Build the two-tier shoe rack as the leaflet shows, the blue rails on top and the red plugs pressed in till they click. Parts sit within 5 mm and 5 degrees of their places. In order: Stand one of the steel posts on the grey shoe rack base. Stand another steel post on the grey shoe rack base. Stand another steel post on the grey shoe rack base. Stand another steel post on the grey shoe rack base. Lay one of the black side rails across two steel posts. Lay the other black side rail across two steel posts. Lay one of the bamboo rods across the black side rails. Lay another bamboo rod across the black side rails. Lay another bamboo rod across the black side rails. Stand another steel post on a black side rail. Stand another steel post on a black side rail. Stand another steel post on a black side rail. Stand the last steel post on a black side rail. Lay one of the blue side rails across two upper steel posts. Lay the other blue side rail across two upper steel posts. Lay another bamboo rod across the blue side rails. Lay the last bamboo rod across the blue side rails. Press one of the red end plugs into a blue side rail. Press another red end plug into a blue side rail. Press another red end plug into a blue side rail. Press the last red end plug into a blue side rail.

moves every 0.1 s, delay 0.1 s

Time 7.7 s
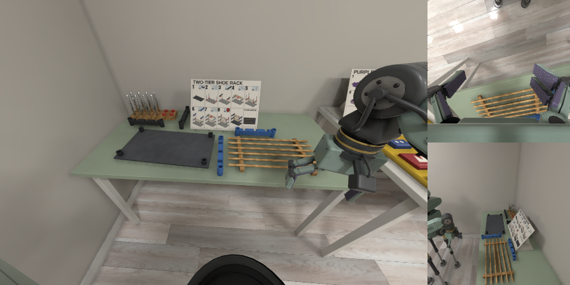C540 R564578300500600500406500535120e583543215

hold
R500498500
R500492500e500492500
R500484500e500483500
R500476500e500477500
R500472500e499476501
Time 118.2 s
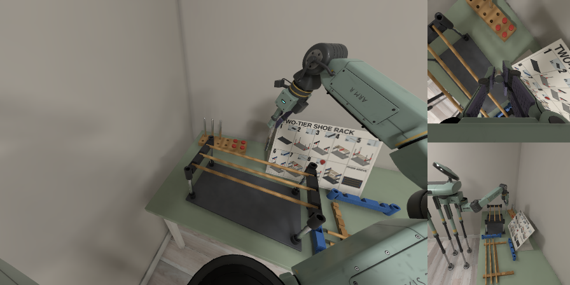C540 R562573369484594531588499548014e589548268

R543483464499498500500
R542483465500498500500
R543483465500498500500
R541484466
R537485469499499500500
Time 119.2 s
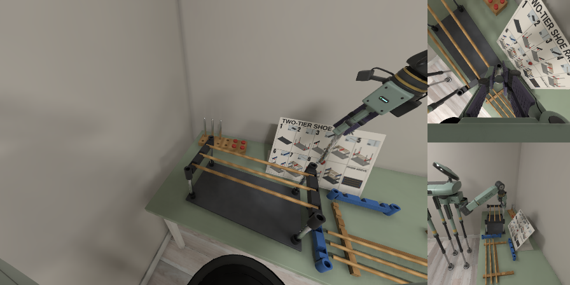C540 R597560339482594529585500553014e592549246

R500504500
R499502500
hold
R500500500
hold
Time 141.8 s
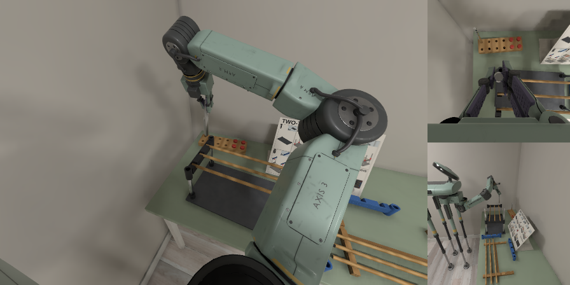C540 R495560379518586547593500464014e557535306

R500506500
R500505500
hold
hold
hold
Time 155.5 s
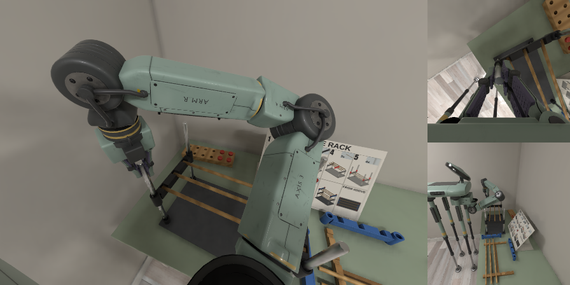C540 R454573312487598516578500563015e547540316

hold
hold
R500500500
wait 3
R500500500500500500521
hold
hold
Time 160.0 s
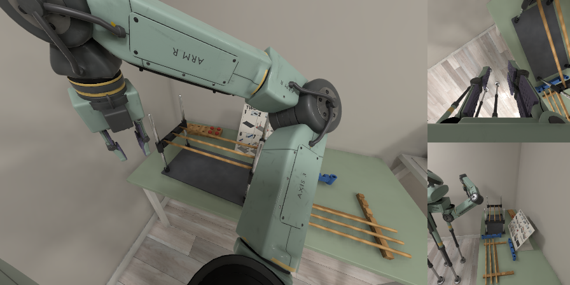C540 R454555311487598516578500563036e544532313

R523494494501498500500
R537501491501497500500
R547510490501497500500
R551516489501496500500e550523475
R552518489502496500500e558517457
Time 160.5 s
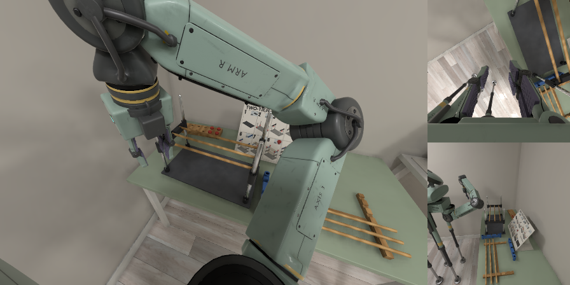C540 R470556307485597518575499566042e555538310

R552519488501496500500e558514443
R552520488501496500500e555518436
R551520489501496499500e548521432
R551520490501496499500e540524429
R552520492501496500500e533528425
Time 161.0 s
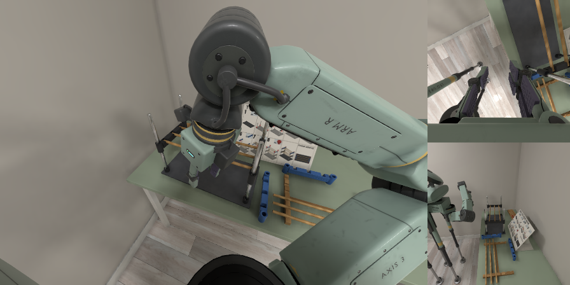C540 R498566301484597520570497572042e584548281

R551520495501496500500e525529425
R551521499501496499500e516528428
R551521503501496499500e509526430
R552522508501495500500e501521436
R550521512502496500500e495512444
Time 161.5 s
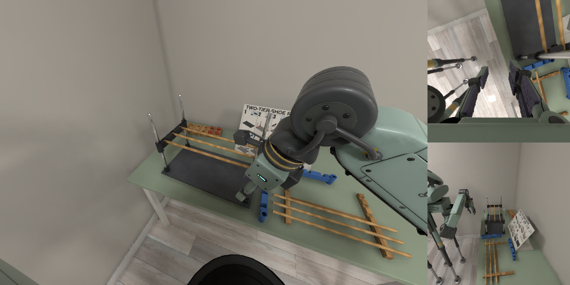C540 R524577301481596520564496577042e596564243

R549522517502496499500e493505455
R549522520502496499500e496512474
R546521524502496500500e500518493
R545522527502496500500e500510494
R544521529502496499500e501506500
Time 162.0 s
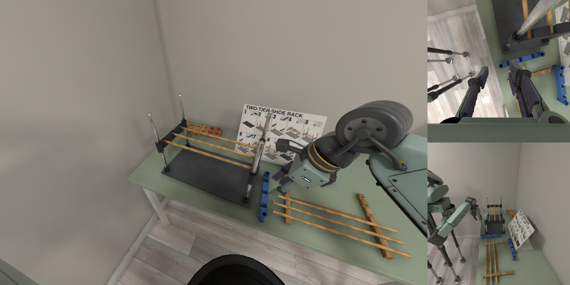C540 R549589310478595521558495582042e594573224

R544521529502496499500e502509509
R544521530502496499500
R544521530502496499500
R543520530502496500500
R543522530502496500500
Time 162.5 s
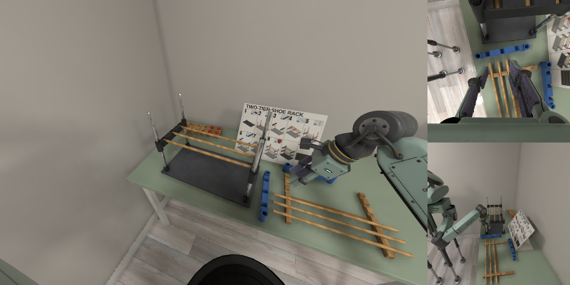C540 R572598325476594522551493586042e595577228

R544522530502497499500
R543521529502497499500
R543521530502496500500
R543521531502496500500
R543521531502496499500
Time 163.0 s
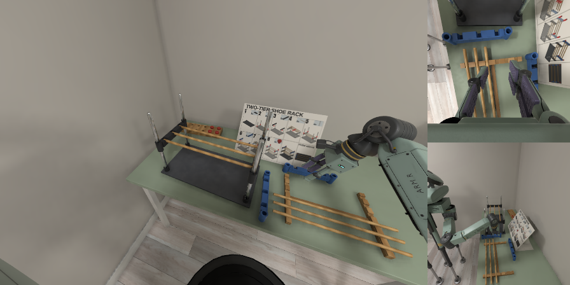C540 R595610339472593523544491589042e597583240

R542521530502496499500
R543521530502496500500
R543521530502496500500
R542520530501496499500
R537518527501497499500
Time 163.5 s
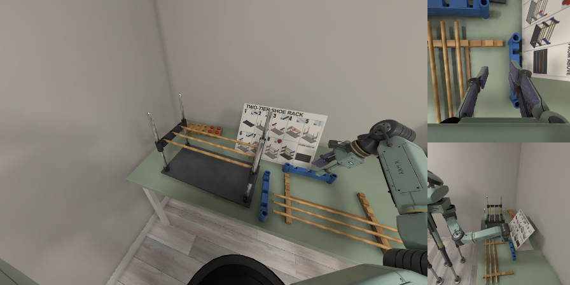C540 R618621353469592523537489592042e596584259

R529515523501498499500
R520512517501499499500
R510509510
R503507505
R500505503
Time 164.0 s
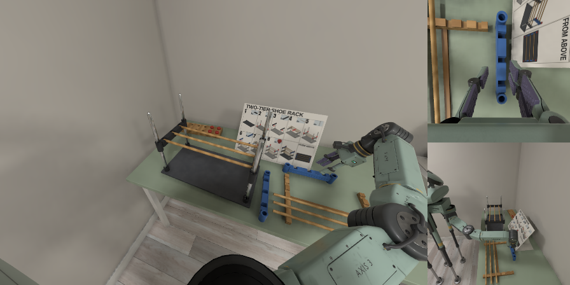C540 R630628361467592523534489593042e591582278

R499503502500500499500
R499502502
hold
hold
hold
hold
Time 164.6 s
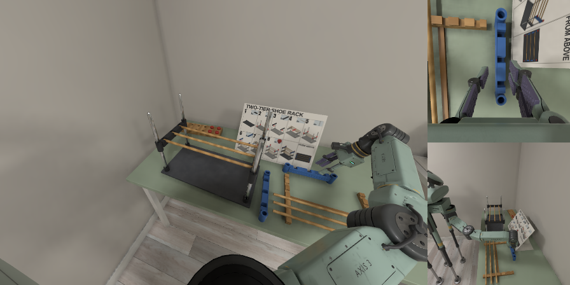C540 R630629361468592523534488593042e591583278

hold
R500500501
hold
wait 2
R492503504
R484509508500499500500
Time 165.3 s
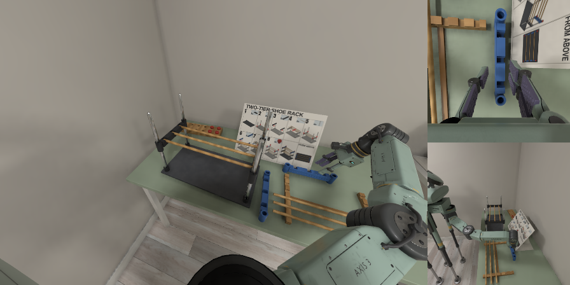C540 R629629362469592523534488593042e591583278

R482519511
R486525510500499500500
R492526507
R497524504
R501519503
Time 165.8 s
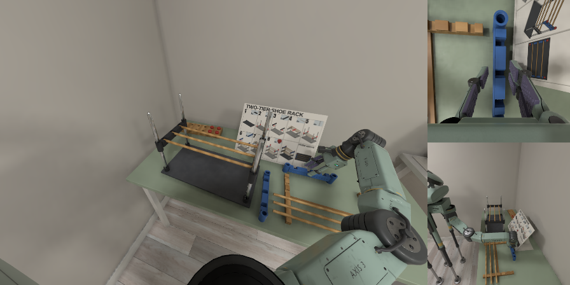C540 R623640366468592523533488594042e591589278

R501514502
R500507501
R500502500
hold
R500500499500500500460
R500500500500500500460
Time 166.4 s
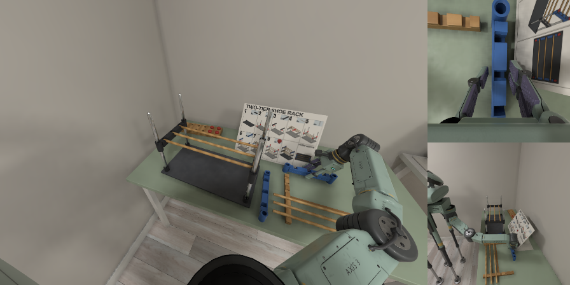C540 R623645367468592523533488594042e590591279

R500500500500500500460
R500500500500500500461
R500500500
hold
hold
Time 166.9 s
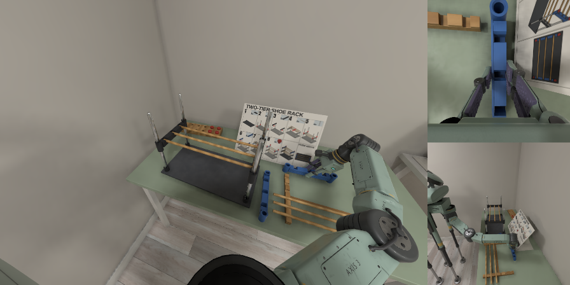C540 R623645367468592523533488594026e590591279

hold
hold
hold
R500487500500501500500
R500472500500503500500
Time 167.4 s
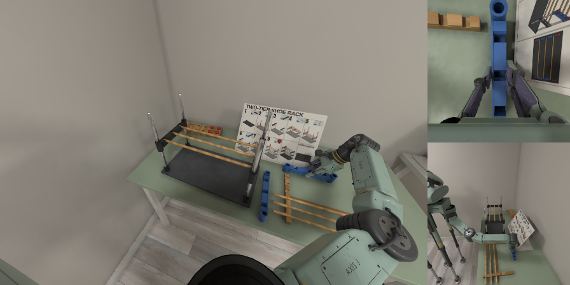C540 R623645367468592523533488594025e590591279

R501455500500507500500
R501446500500509500500
R501442500499510501500
R500442500499510501500
R500441501499511501500
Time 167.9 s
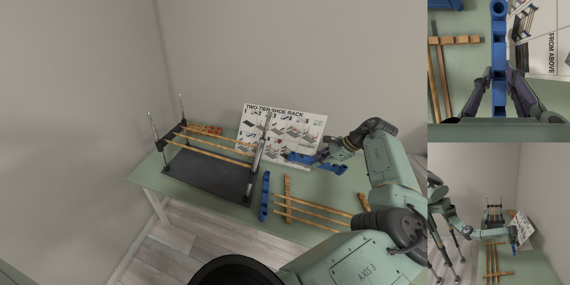C540 R623623367471592526544489589025e592581276

R500443500499510500500
R500441500500510500500
R500442500500511501500
R500443500499511501500
R500442501499510501500
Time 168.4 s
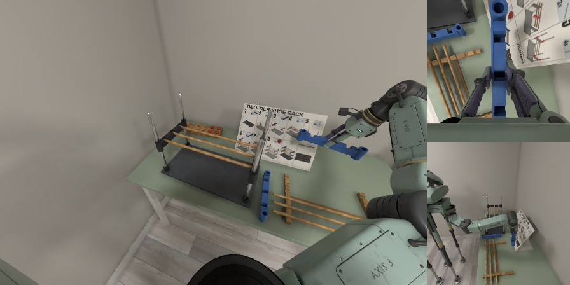C540 R623592367476592530561490579025e590565277

R499442501499510500500
R496443501500510500500
R487445503500511500500
R477451505499511500500
R464462507499510500500
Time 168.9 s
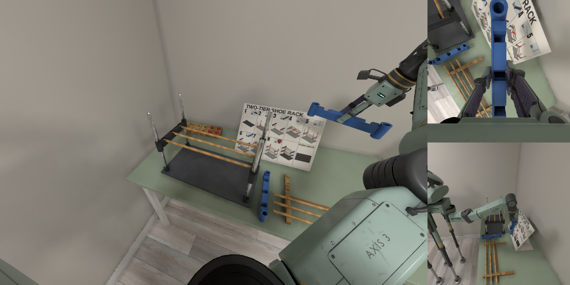C540 R622565367480592533573491568025e582547284

R454475509500510501500
R447487509500510501500
R444495510500510502500
R443499510500510502500
R443500510500510502500
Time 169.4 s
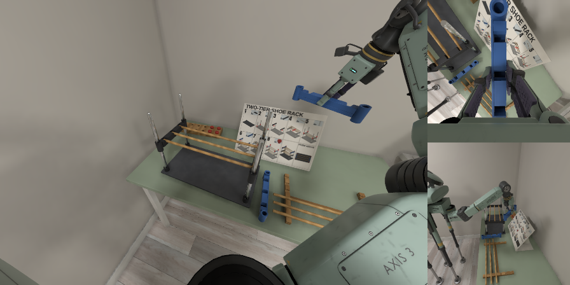C540 R597550372487593536586492551025e583542277

R442500510499510501500
R442500511499510501500e495496506
R442501511500510502500
R444501511500510502500
R443500510500510501500e489494517
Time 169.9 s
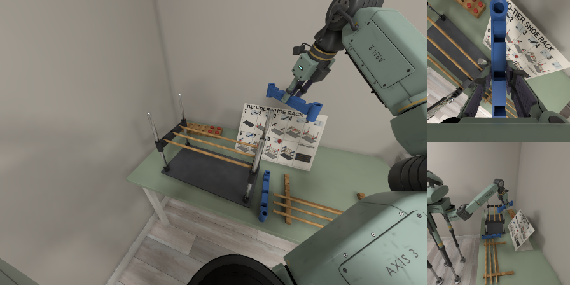C540 R568551377493593537594494534025e582540277

R444500510500510501500e487497524
R444501511500510501500e485498525
R443500511500511501500e482500530
R443499510500511501500e479497529
R444500510500510502500e475492526
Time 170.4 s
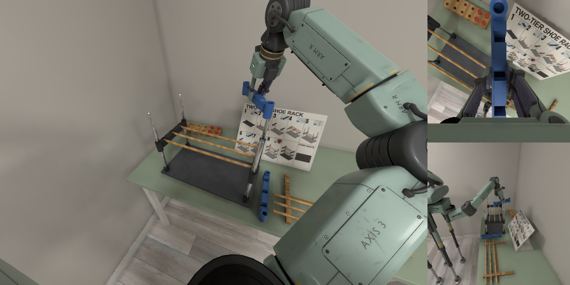C540 R541551383498593537598495517025e574538289

R443500510500510501500e472494529
R443499510500510501500e469498532
R444500511501510501500e466496530
R443501511501510501500
R443500510501510501500
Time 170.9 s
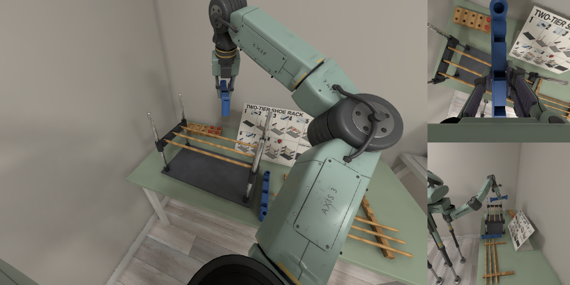C540 R508551389504593537600497496025e559535305

R443499510500510501500e454500529
R445499510500510501500e452504529
R444501510501511501500e449500523
R443500510501511501500
R444500510501510501500
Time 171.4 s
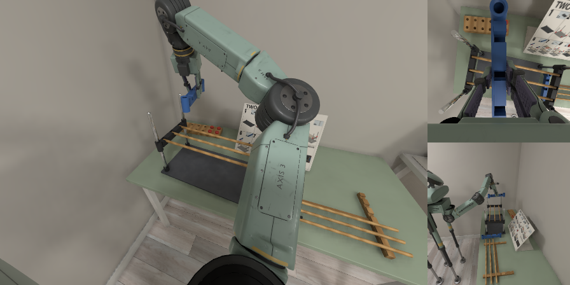C540 R482551394509593536598499479025e534533318

R446500510501509501500
R451500509501509500500
R461499507501507500500
R471499505501505500500
R486500503
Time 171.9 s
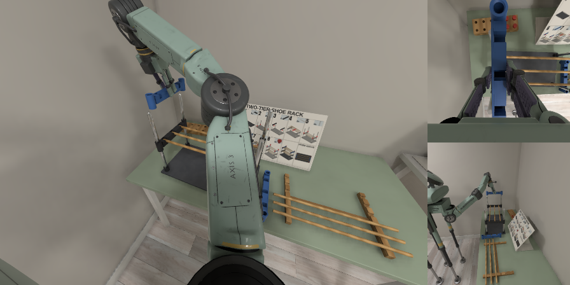C540 R454551399514593534592499462025e503533323

R496500501501501501500
hold
hold
R500503500e505497503
R500507500
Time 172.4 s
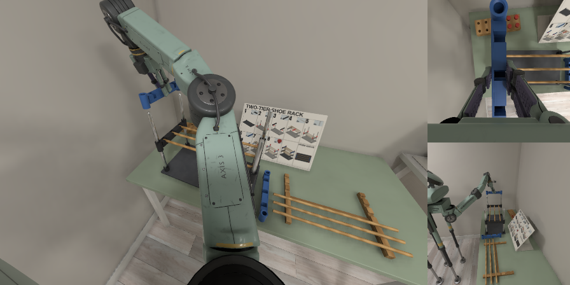C540 R449551400515593534591501459025e499533323

R500511500
R500514499
R500514499
R500514500
R500514500
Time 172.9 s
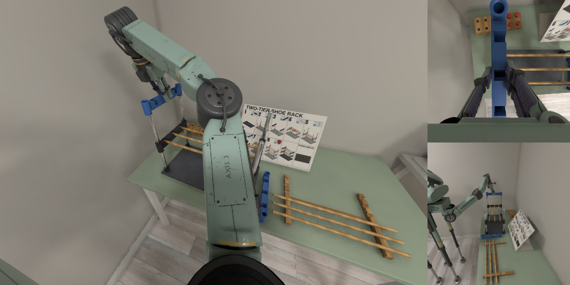C540 R448558399515593534591501459025e504536325

R500513500
R500508500
hold
hold
R500501500
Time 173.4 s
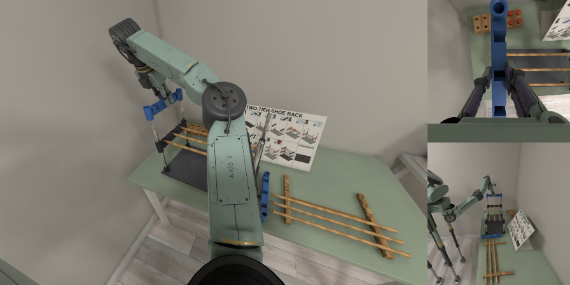C540 R448563399515593534591501459025e506538326

R500501500500500500516
hold
hold
hold
hold
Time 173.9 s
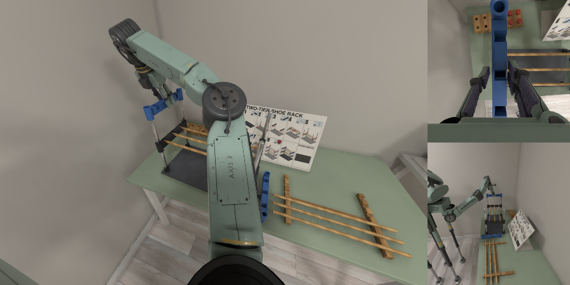C540 R448564399515593534591501459041e506538326

hold
R500498500
R500488500
R501476500
R507465498
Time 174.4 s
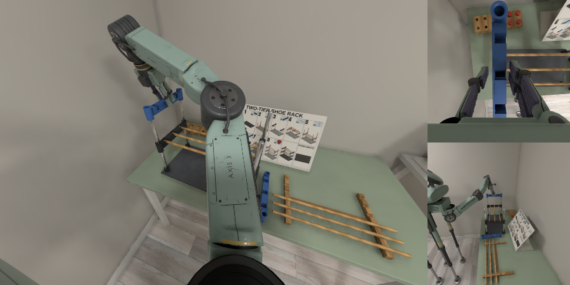C540 R448560399515593534591501459042e505537325

R516460495
R531469490500499500500
R545481486500499501500
R553495484
R554502484500500501500
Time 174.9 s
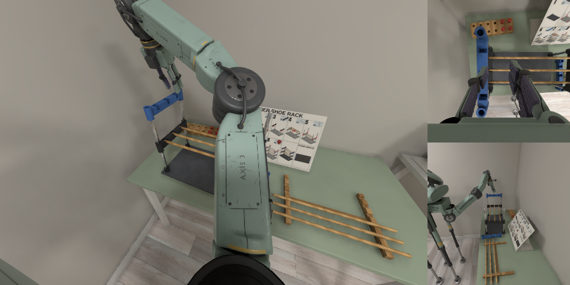C540 R460546396514593535591501460042e512530321

R554506483500499501500
R553507483e557507484
R553508482
R554509481499500501500
R552508478500499501500
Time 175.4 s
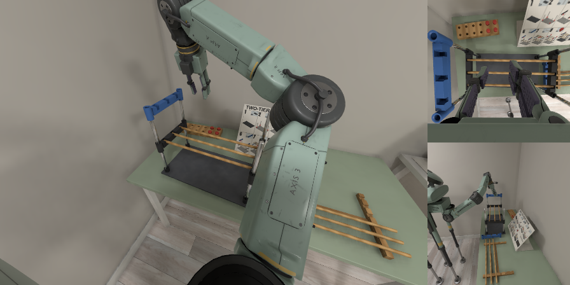C540 R490549386512592536592503461042e543531313

R551508475
R549508473499500501500
R548508471499500501500e542517470
R545508468499499501500
R545508465500499501500
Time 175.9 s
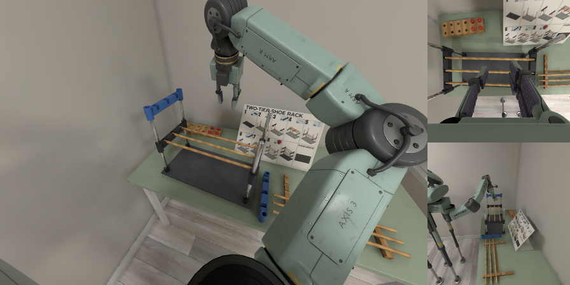C540 R516552372510592537592505462042e567537298

R543508462
R541508461499500501500e531512454
R538508460e527508449
R538507459499499501500e523505442
R538509459500499501500e519507441
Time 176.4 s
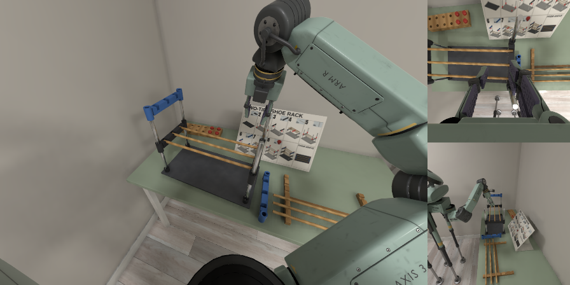C540 R537556352508592538593507463042e585544275

R537513460e517514443
R534521462500500501500e513516442
R530530467499499501500e510522447
R524541474499499501500
R516549482
